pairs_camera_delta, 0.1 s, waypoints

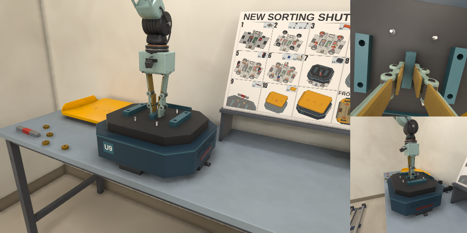R -75 -24 999, -3 94 34, -89 -18 43, 23. Base. Camera 510, 3 -94 -34

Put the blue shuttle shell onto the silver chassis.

position x=+0 y=+1 z=+0 grip=+16 | base forward=+0 left=+0 turn_left=+0.0
